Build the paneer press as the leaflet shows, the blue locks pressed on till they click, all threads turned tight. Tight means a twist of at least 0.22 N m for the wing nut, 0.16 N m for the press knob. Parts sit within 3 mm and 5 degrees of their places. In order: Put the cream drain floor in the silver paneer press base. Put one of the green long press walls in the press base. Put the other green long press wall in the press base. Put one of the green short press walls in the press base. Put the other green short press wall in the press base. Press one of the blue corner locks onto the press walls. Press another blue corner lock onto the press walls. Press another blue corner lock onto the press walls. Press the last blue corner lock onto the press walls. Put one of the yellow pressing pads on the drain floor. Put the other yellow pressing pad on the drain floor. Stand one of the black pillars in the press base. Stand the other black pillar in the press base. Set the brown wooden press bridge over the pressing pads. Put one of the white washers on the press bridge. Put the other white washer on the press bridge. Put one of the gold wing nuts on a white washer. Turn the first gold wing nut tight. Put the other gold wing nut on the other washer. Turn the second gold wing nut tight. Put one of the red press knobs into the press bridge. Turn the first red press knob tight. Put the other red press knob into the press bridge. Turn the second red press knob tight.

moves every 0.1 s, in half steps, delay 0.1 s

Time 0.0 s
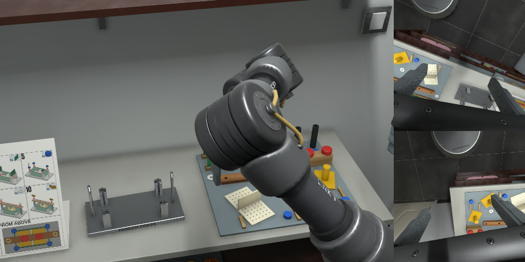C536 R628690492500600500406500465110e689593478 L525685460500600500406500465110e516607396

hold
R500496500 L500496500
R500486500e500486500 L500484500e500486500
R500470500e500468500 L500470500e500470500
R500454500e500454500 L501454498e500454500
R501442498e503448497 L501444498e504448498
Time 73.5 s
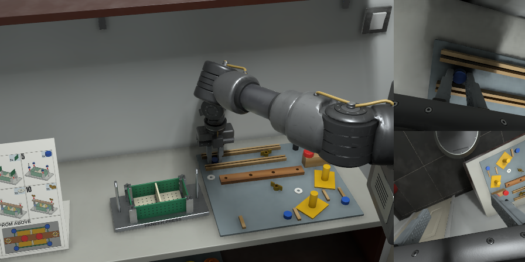C536 R652658522500600500400500501110e704561487 L513765570500600500598500519023e513662518

hold
L500480500
L499460497
L486454491
L470464477
L442472459
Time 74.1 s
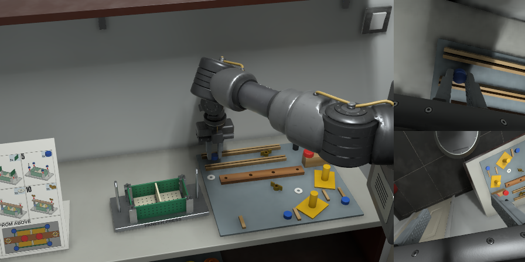C536 R652658522500600500400500501110e704561487 L513760569500600500598500519023e511658516

L418478442500498500500
L399478431
L391478424500496500500
L390474422
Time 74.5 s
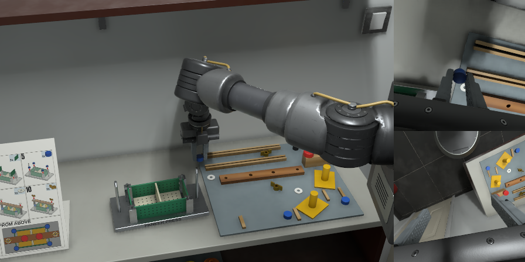C536 R652658522500600500400500501110e705561487 L499755560500600500598500520023e500654507

L390472422500496500500
L387470423e454478431
L387470423500496500500e462480434
L387476423e469484443
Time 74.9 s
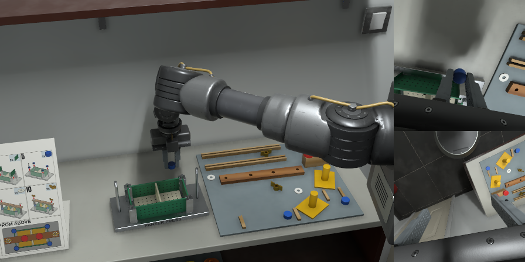C536 R652658522500600500400500501110e705561487 L478750545500600500598500522023e489650492

L391484422500496500500e475494449
L403490433e481508462
L423496446499498502500
L449496465
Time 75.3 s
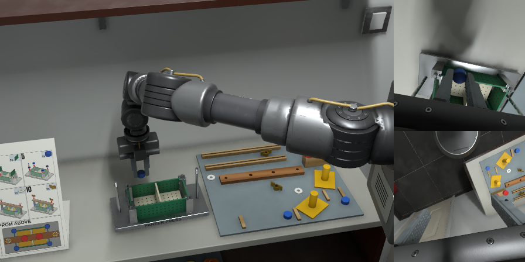C536 R652658521500600500400500501110e704561487 L457746531500600501597499524023e484649482

L467496478
L486496491
hold
L500500500
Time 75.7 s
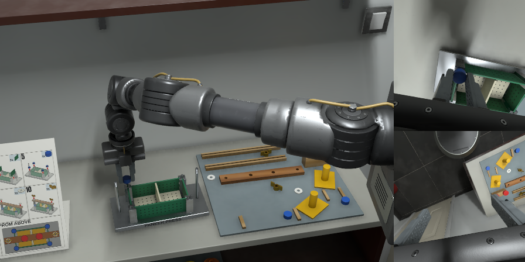C536 R652658522500600500400500501110e705561487 L449746526500600500597500524023e483650480

hold
hold
L503508499
L503516497
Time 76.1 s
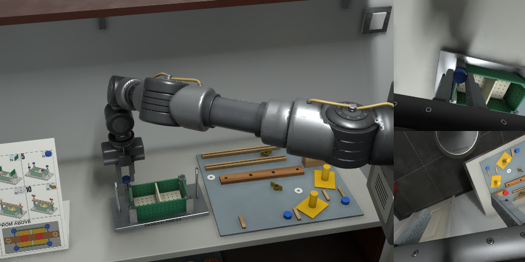C536 R652658522500600500400500501110e705561487 L449746526500600500597500524023e483650480

L503520497
L501518498
L500518500
L500522500
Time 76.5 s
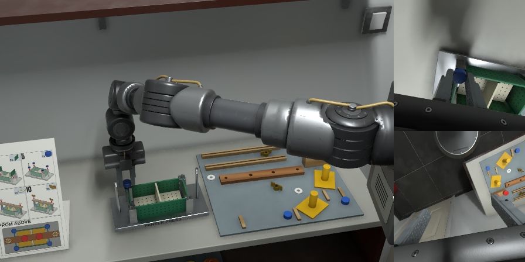C536 R652658522500600500400500501110e705561487 L449750525500600500597500524023e484652481

L501524498
L501526498
L501528498
hold
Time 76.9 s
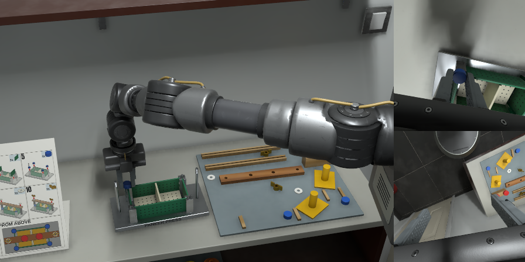C536 R653658521500600500400500501110e704561487 L449751525498600501597501524023e484653482

L501526498497500497500
hold
hold
L501510498
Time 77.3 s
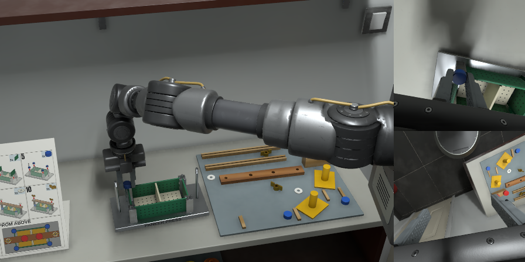C536 R653658521500600500400500501110e704562487 L449751525499600501597500525023e484653482

L500500500
L500496500
L500494500
hold
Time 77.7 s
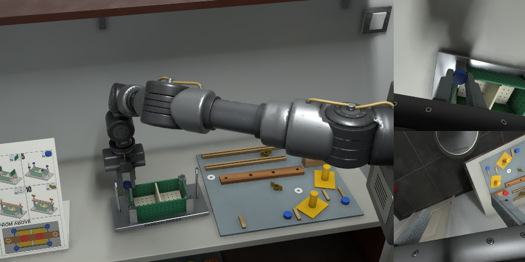C536 R652658522500600500400500501110e705562487 L449751525500600500597500524023e484653482

hold
hold
hold
hold
hold
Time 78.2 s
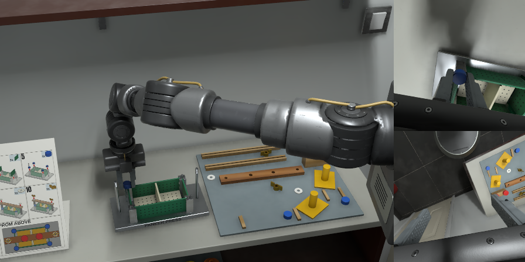C536 R652658522500600500400500501110e705561487 L449751525500600500597500524023e484653482

hold
L502494501500500500512
hold
hold
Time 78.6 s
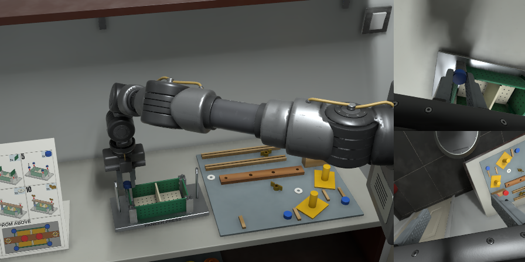C536 R652658522500600500400500501110e705561487 L449751525500600500597500524024e484653482

hold
L501490498
L498476499
L506468494500496500500
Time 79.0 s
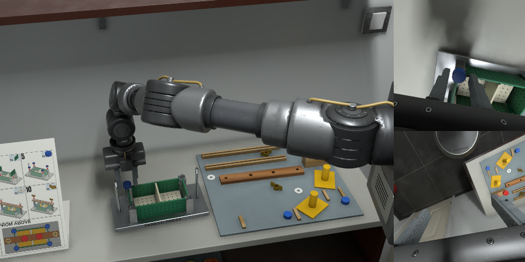C536 R652658522500600500400500501110e705561487 L450750525500600500597500524035e484652482

L523472483500490500500
L548482464500482500500
L573490447500472500500
L597498434500464500500
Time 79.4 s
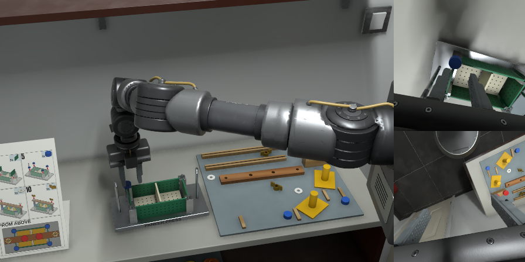C536 R652658522500600500400500501110e705561487 L455745521500600500595501532035e481649474

L613502431501458498500
L625506433501456498500
L631510439501454498500
L637512448501454498500
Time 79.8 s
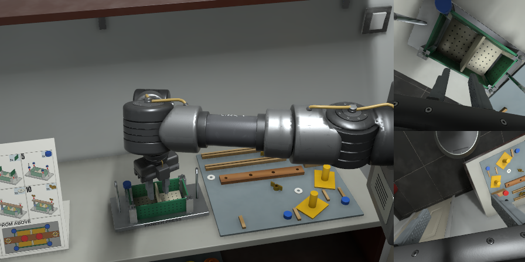C536 R652658521500600500400500501110e705562487 L476746509499600500583500556035e477649456

L638516455499454497500
L641518464499454497504
L642522475499454497500
L645524484499454497500e514508589
